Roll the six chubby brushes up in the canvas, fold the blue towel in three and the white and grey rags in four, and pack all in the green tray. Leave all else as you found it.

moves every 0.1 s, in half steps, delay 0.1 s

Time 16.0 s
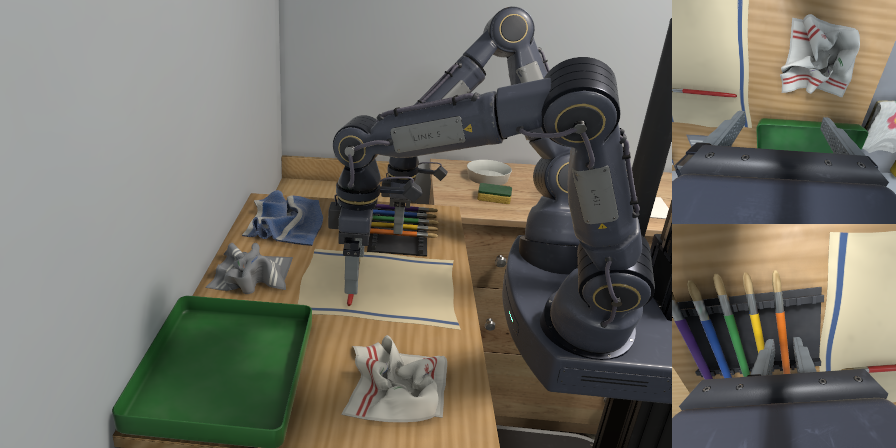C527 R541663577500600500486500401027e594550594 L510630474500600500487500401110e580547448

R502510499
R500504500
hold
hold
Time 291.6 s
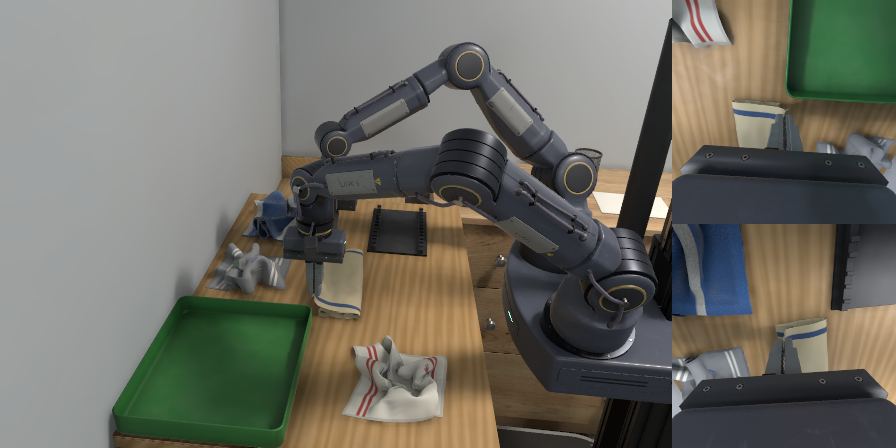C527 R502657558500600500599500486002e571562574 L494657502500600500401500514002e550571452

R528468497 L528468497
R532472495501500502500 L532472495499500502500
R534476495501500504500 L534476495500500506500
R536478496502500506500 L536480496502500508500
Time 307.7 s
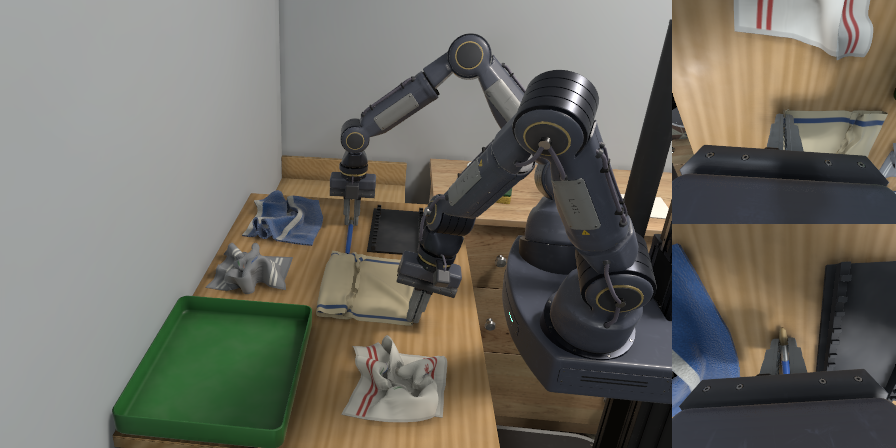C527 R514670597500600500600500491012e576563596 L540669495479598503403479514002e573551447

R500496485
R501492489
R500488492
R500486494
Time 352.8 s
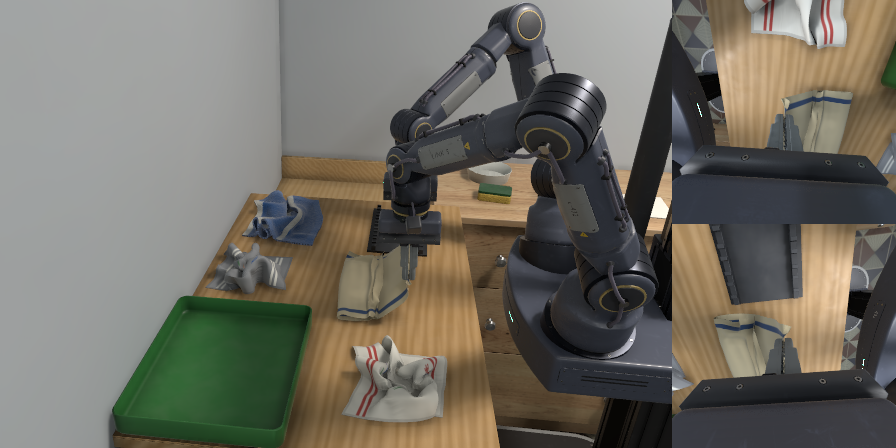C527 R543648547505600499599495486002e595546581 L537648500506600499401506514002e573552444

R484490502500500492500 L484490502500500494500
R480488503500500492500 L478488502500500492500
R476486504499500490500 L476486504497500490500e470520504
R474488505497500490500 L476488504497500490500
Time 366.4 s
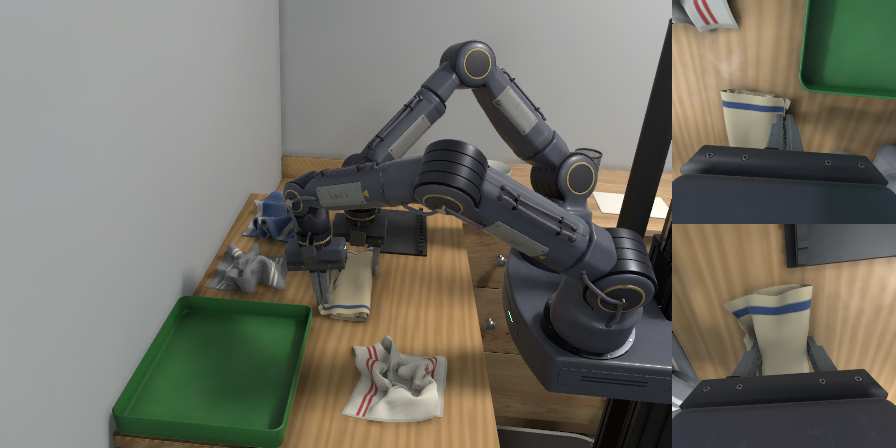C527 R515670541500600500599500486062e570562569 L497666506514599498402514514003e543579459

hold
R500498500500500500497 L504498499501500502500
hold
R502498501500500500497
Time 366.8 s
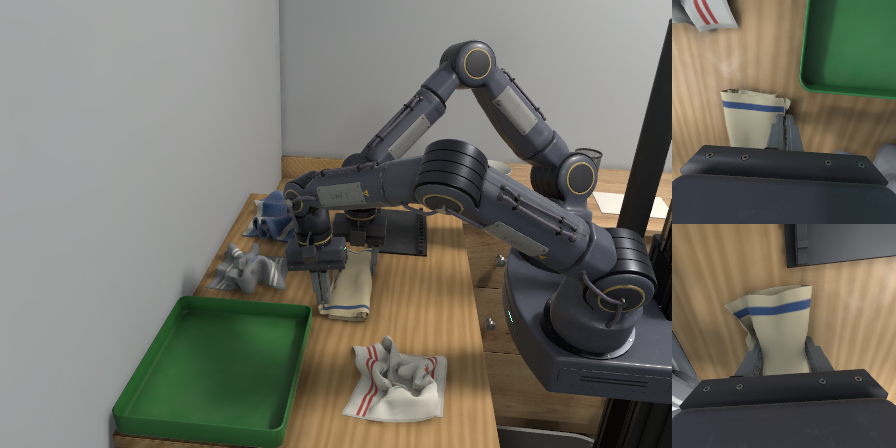C527 R515670540500600500599500486056e570562569 L497666506514599498402514514003e544579459

L502500501
R502500499501500502497 L504500501501500502500
R502500499
R502498499500500500497 L504498499
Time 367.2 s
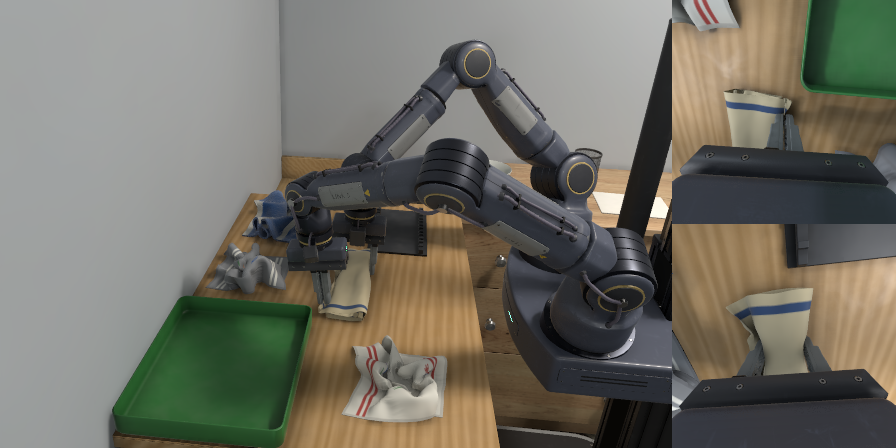C527 R515670540500600501599500486052e570562568 L497666506513599498402513514003e544578458

hold
L506498500501500502500
hold
L504498499
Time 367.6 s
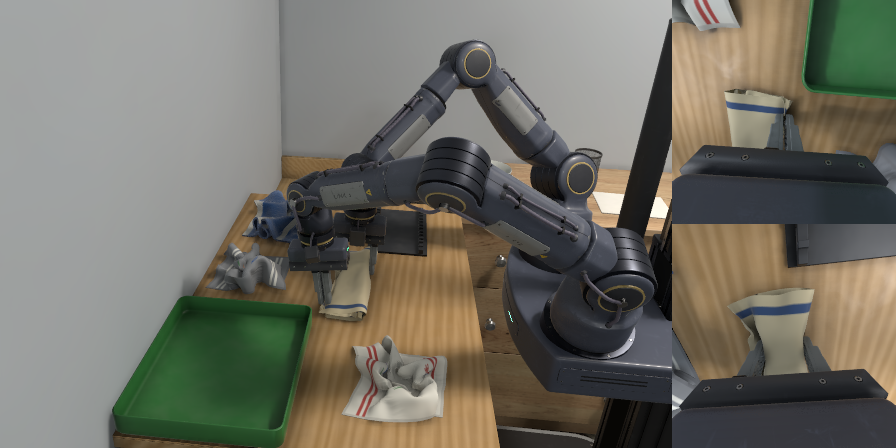C527 R515670540500600500599500486051e570562569 L498666506512599498402512514003e544578458

R502500501500500500497 L502500499
L504500499
R502498499500500500497 L504500501501500502500
R502498499 L504498499
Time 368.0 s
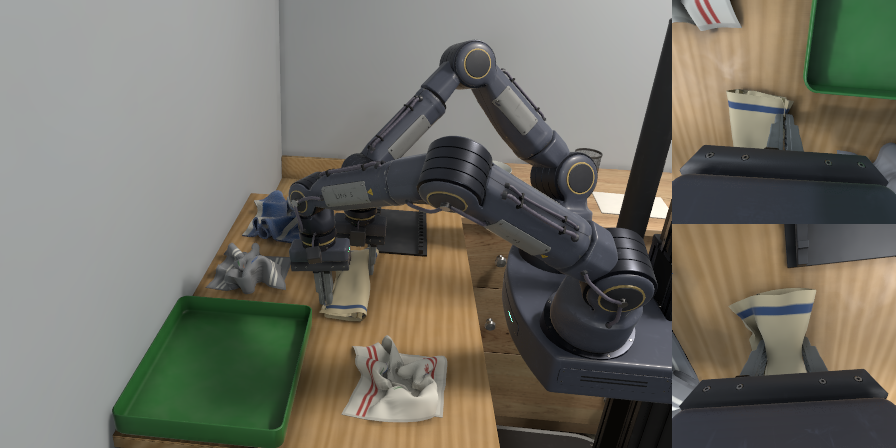C527 R515670541500600500599500486046e570562569 L498667506512599498402512514003e544577458

R502498499498500501497 L504498499
L504498499
R502498501500500500497 L504500501501500502500
L504500501
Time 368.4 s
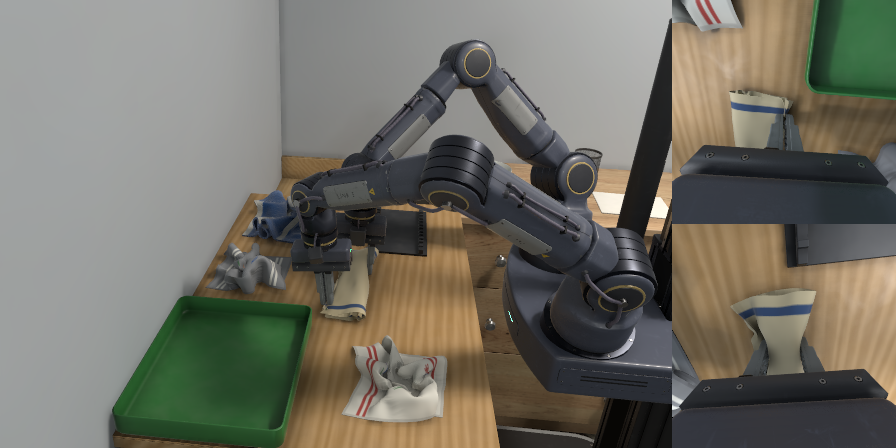C527 R515670540500600500599500486041e570562569 L499666506511599499402511514003e545577457

hold
L504498499
L506498500501500502500
hold
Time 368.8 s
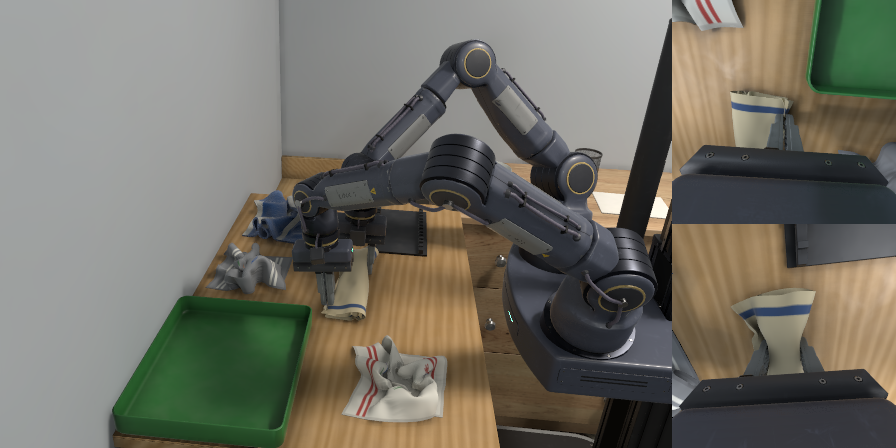C527 R515670540500600500599500486040e570562569 L499667506510599499402510514003e545576457

R502500499
L504498499
L504500499499500502500
hold
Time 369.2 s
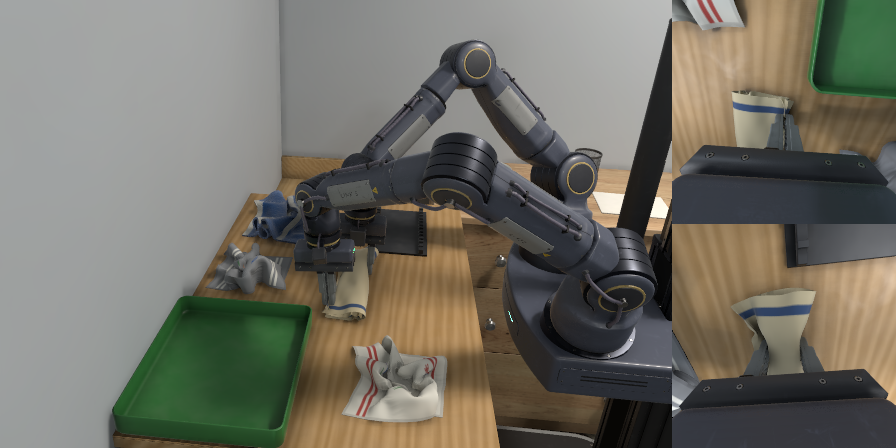C527 R515670540500600500599500486040e570562569 L500667506509600499402509514003e546576457

hold
hold
hold
hold
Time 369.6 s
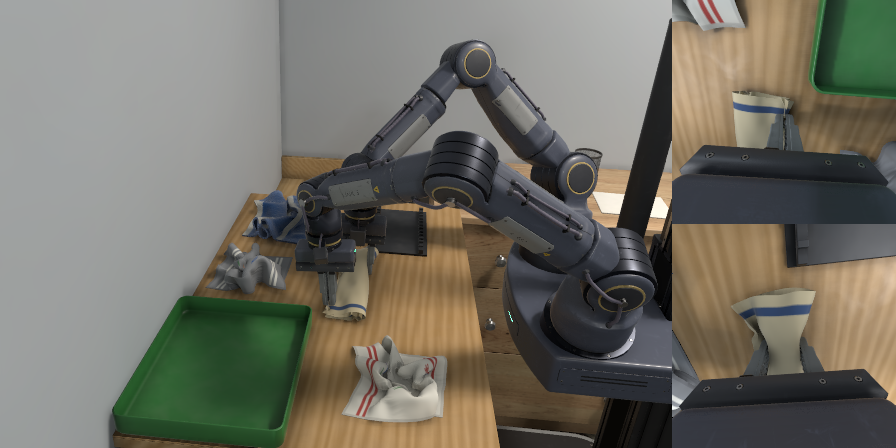C527 R515670540500600500599500486040e570562569 L500667506508600498401509514003e546575457

hold
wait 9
L502498499500500500538
hold
hold
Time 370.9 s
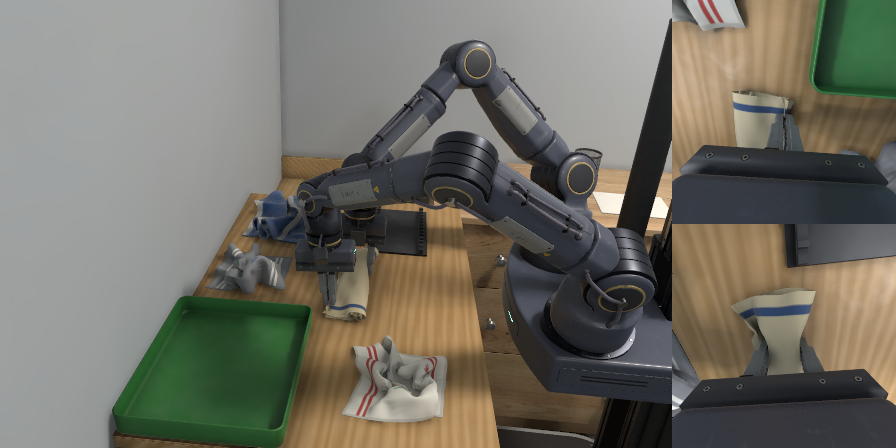C527 R515670540500600500599500486040e570562569 L500667506508600498401509514003e546575457

L501498502
hold
L502498501
hold
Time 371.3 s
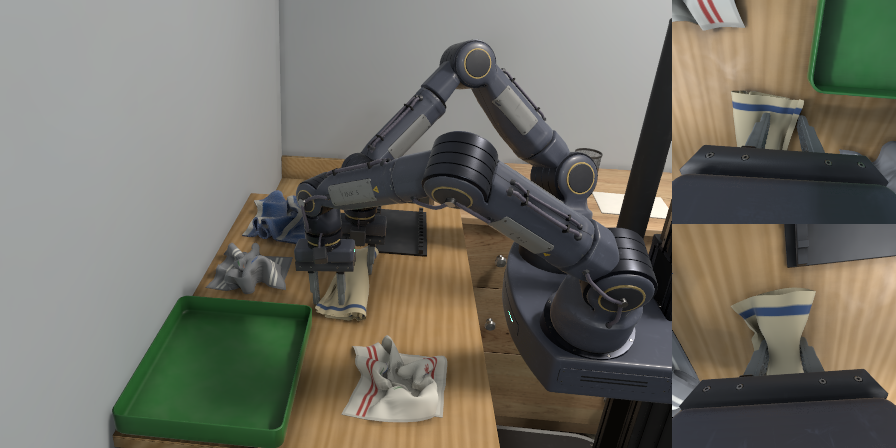C527 R515670540500600500599500486040e570562569 L500667506509600499401509514041e546575457

L502496499
L500494500
L496492501
L496492501
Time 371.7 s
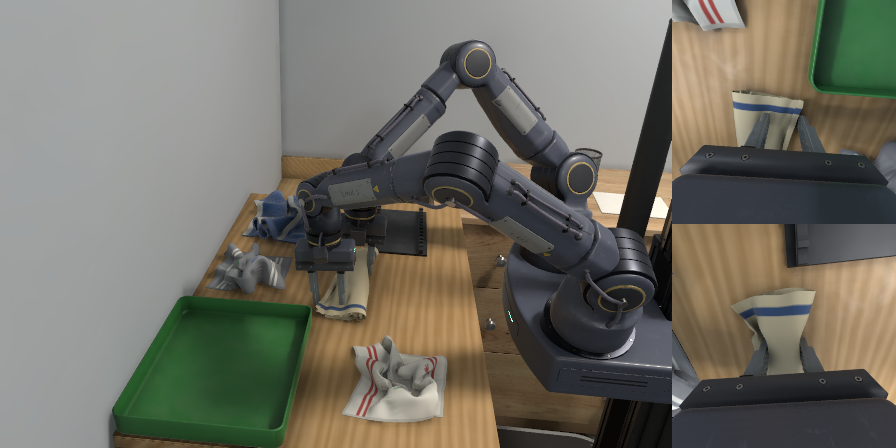C527 R515670540500600500599500486040e570562569 L500666506509600498401509514041e546575457

L496492501
L498492501
L498492501
hold
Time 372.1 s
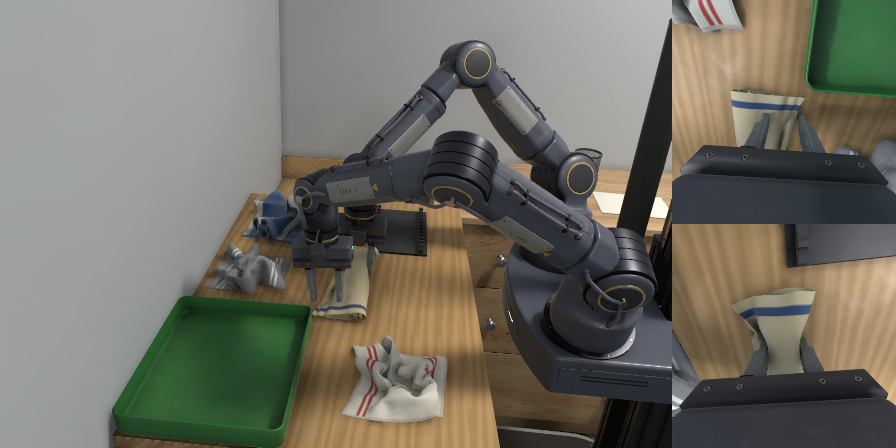C527 R515670540500600500599500486040e570562569 L498665506509600498401509514041e546575457

hold
L502498501
L501494502502500499500
L501490502504500501500
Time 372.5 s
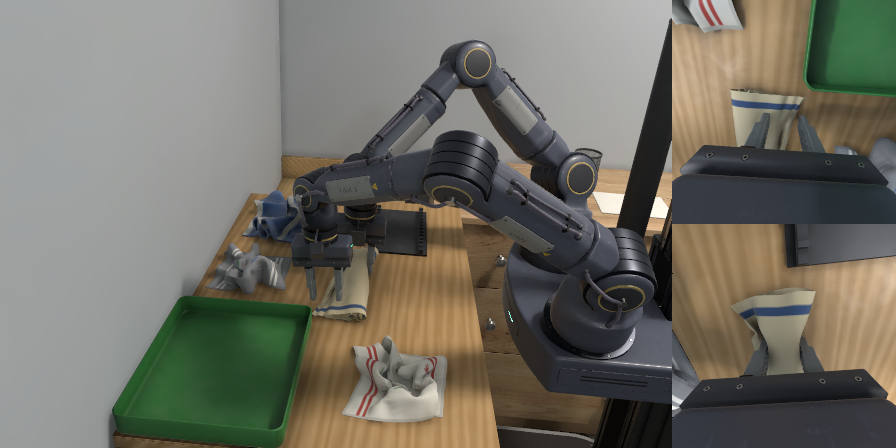C527 R515670540500600500599500486040e570562569 L498664506509600499401509514041e546575457

L499482502507500502500
L502474506509498504500
L505468511513498503500
L511466516516500504500e513490472
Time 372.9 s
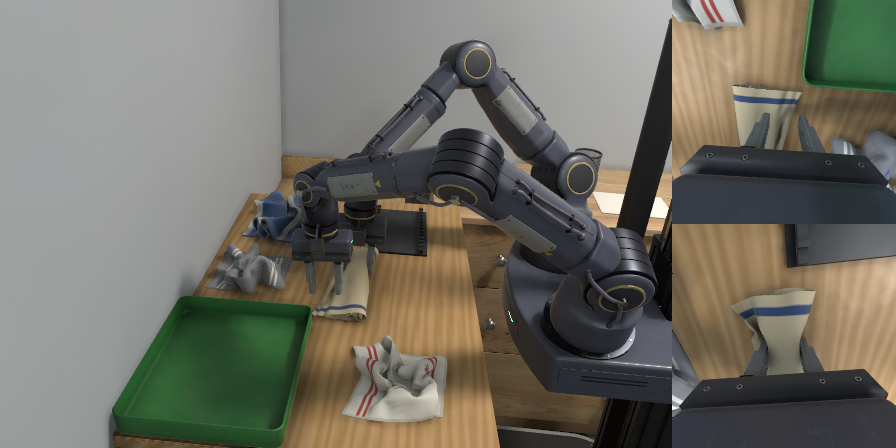C527 R515670540500600500599500486040e570562569 L498659507507600506401506514041e548573454

L520472521518500504500
L529478523519500503500
L534482526519500503500
L535484528519498503500
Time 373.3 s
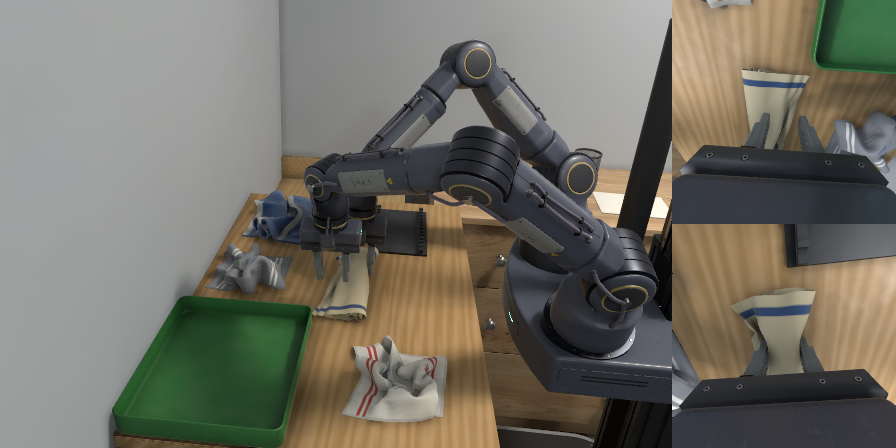C527 R515670540500600500599500486040e570562569 L502655511505598517401502515041e551571449

L533492530517498502500
L531498531516500500500
L529502529514502498500
L525502524512500499500
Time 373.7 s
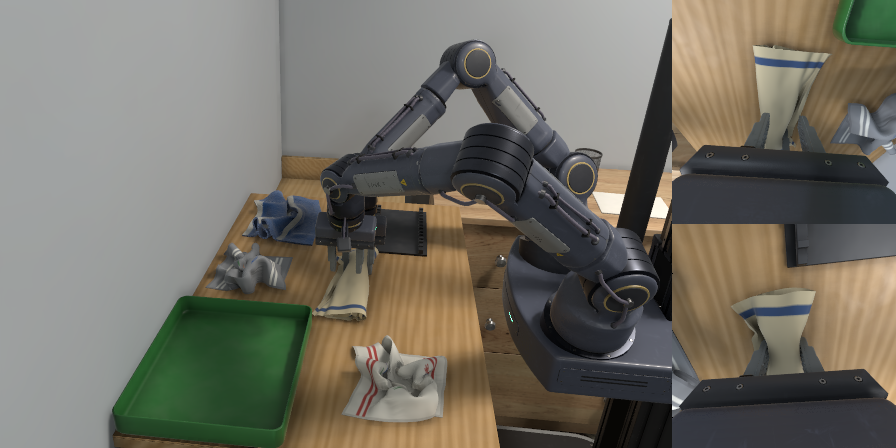C527 R515670540500600500599500486040e570562569 L509654517504595529401500514041e554568445

L517504516
L511502509504500499500
hold
hold
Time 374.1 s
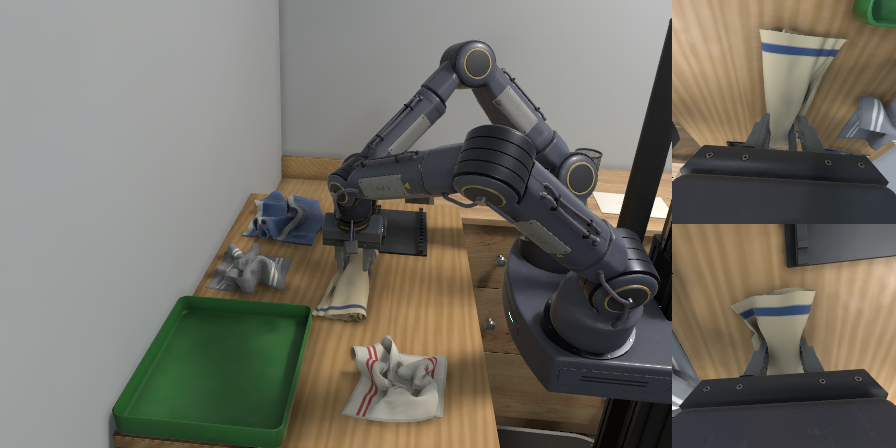C527 R515670540500600500599500486040e570562569 L512654520505594534401500514041e554569444

L502498501
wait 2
L500500500
L501502502
L502508501
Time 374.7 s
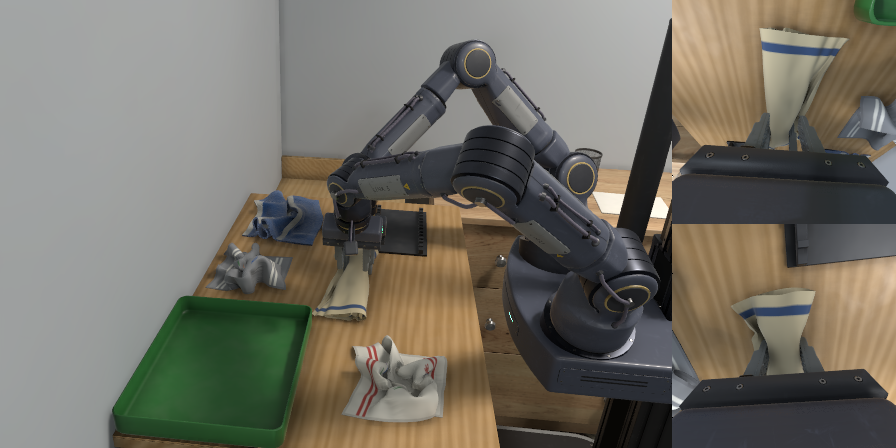C527 R515670540500600500599500486040e570562569 L511655520505594534401500514041e554569444

L502510501
L502514501
L502516501
L502516501
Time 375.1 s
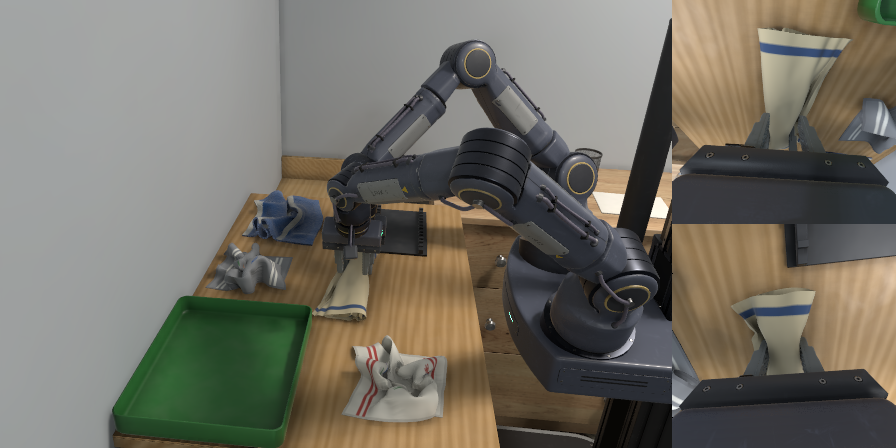C527 R515670540500600500599500486040e570562569 L512658521505594534401500514041e552570444

L502516501
L502516501
L502516501
L501514502
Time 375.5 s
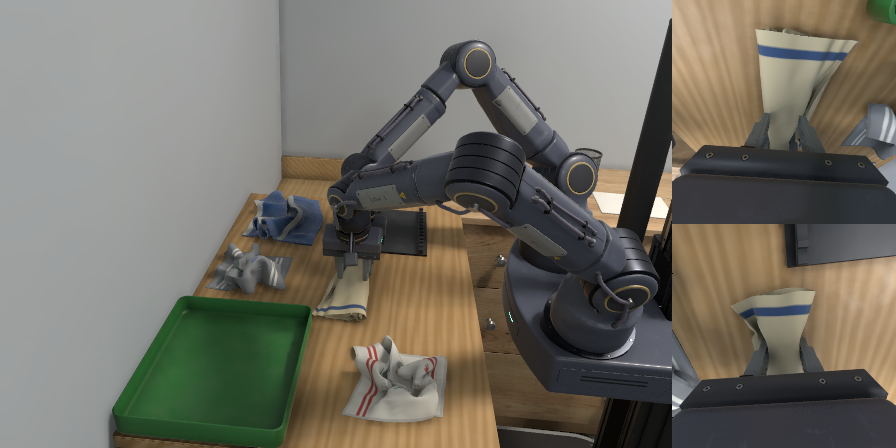C527 R515670540500600500599500486040e570562569 L512661521505594534401500514041e551571445

L502512501
L502508501
hold
L500502500
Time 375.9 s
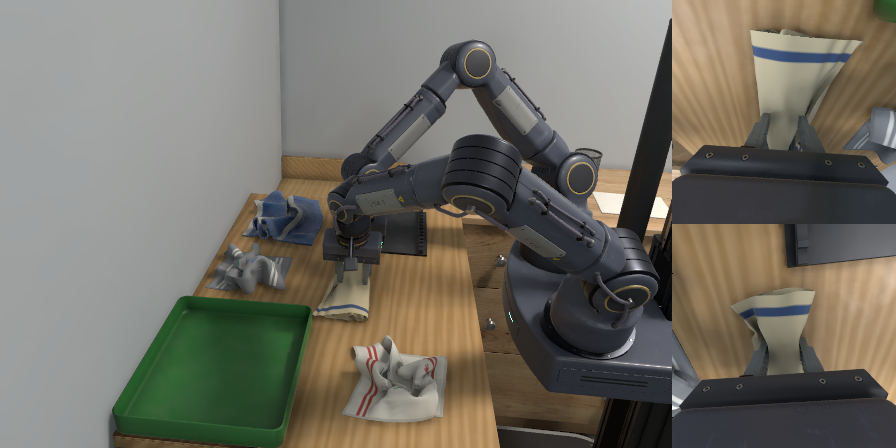C527 R515670540500600500599500486040e570562569 L512663521505594534401500514041e551572445

hold
hold
hold
hold
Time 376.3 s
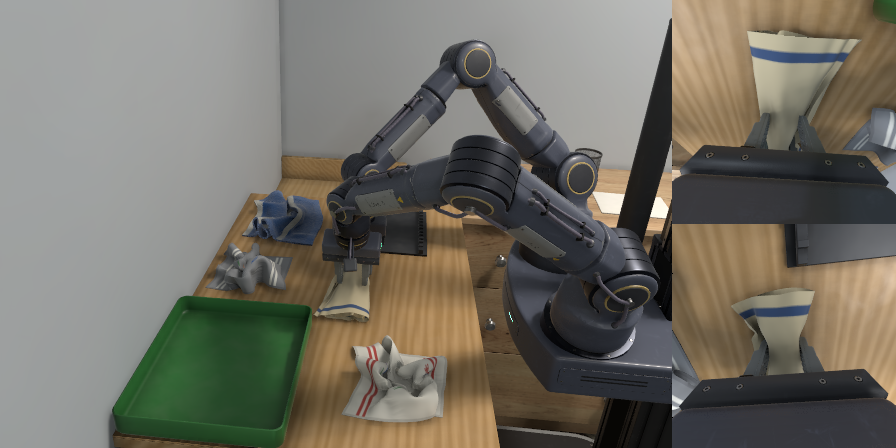C527 R515670540500600500599500486040e570562569 L512663521505594534401500514041e550572445

hold
hold
hold
hold
hold
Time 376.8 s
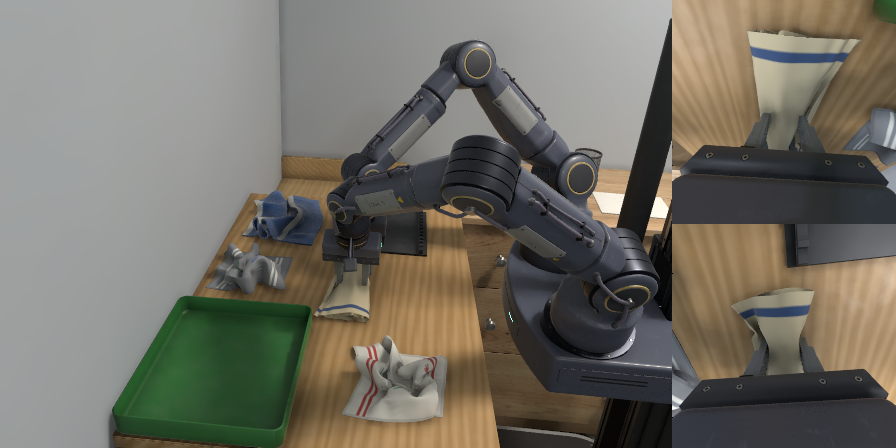C527 R515670540500600500599500486040e570562569 L512663521505594534401500514041e550572445

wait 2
L502500501
L502502501
L502504501
L502506499
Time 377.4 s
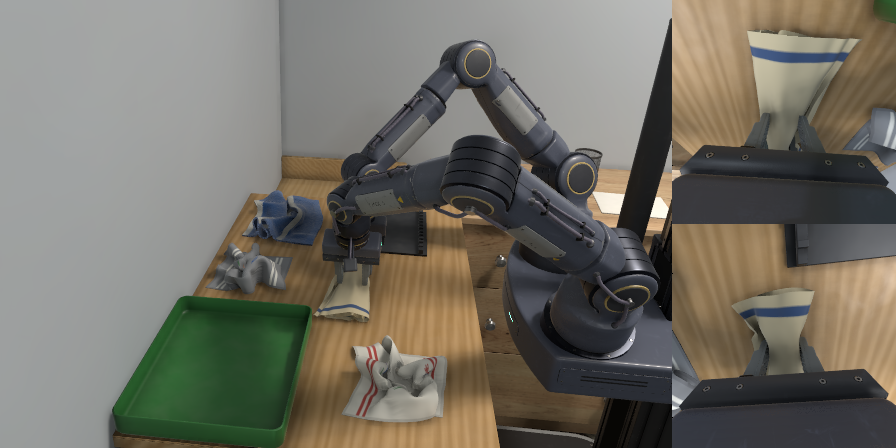C527 R515670540500600500599500486040e570562569 L512664521505594534401500514041e550572445

L500506500501500502497
L500508500501500502509
L501508502500500500490
hold
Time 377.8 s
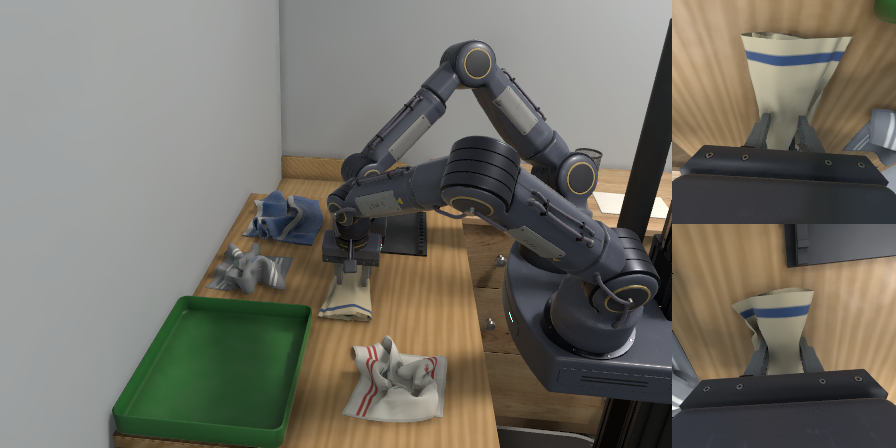C527 R515670540500600500599500486040e570562569 L511664521505594534401500514040e550573445

hold
hold
hold
L504506499501500502510
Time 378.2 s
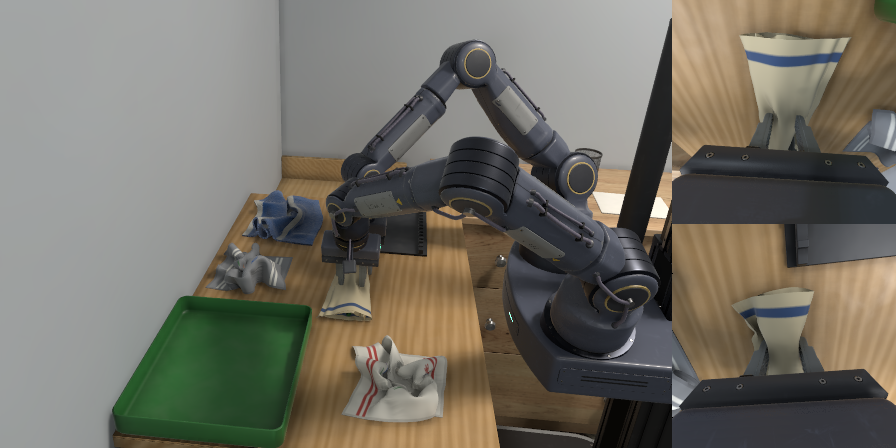C527 R515670540500600500599500486040e570562569 L511664521505594534401500514030e550573445

L502506499
L502506499500500500500
hold
hold
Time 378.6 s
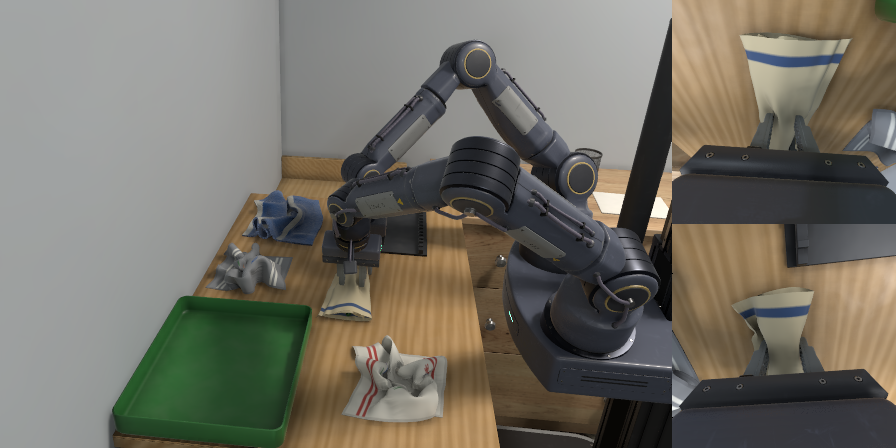C527 R515670540500600500599500486040e569562569 L511664521505594534401500514030e550573445

hold
hold
hold
L504504499
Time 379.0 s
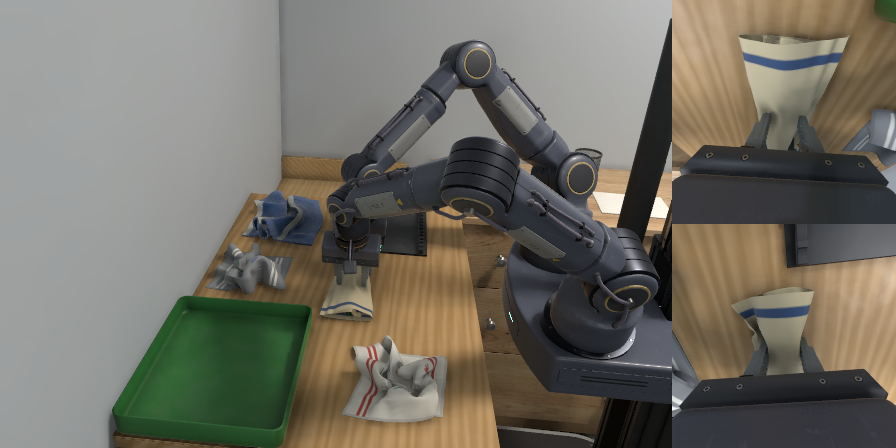C527 R515670540500600500599500486040e570562569 L511664521505594534401500514040e550573445

L504500499
L504494501
L502486501
L502478501
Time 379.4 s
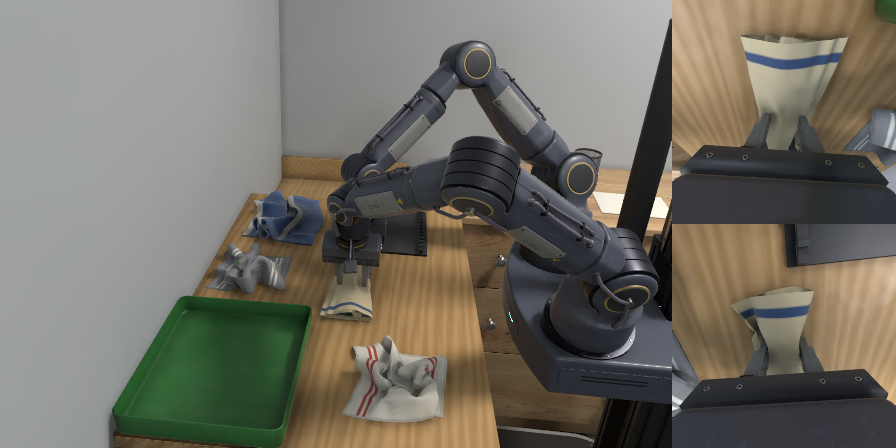C527 R515670540500600500599500486039e570562569 L512663521505594534401500514040e550572445

L502474501
L504474507506500498500
L504476514514500498500
L504480515516500498500
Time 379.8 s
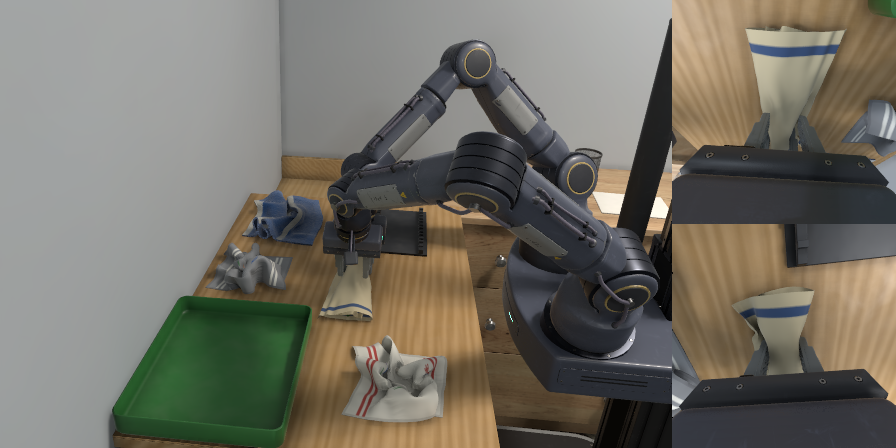C527 R515670540500600500599500486039e570562569 L512659522506593536401500514040e552571444

L504482515516500498500
L505488511512500499500
L504492507508500500500
hold
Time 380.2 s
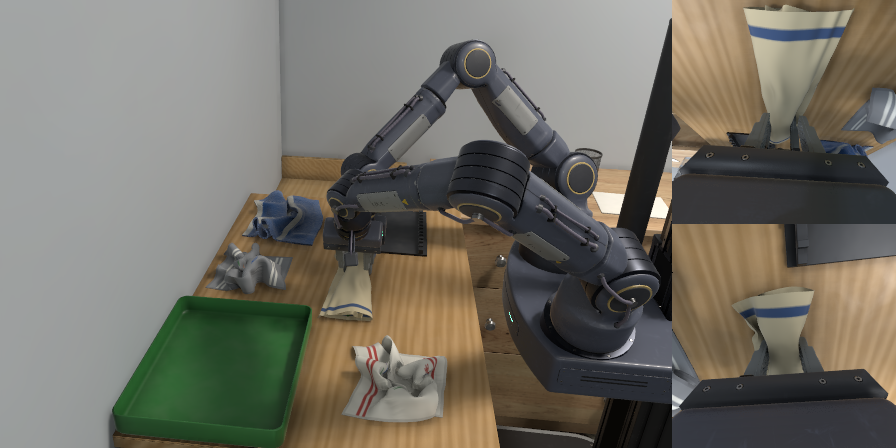C527 R515670540500600500599500486039e570562569 L512656525507588546401500514040e552573440

hold
hold
R502500501500500500495
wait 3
R501500502500500500504
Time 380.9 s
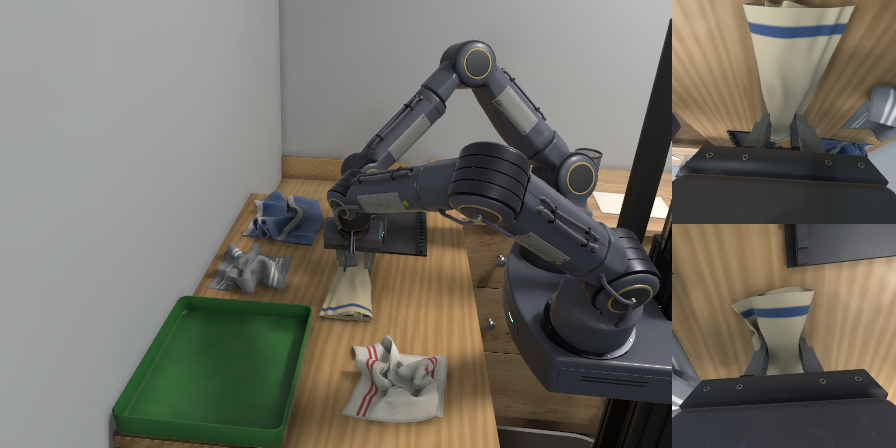C527 R515670540500600500599500486039e570562569 L512656525507588547401500514040e552573440

hold
hold
hold
hold
hold
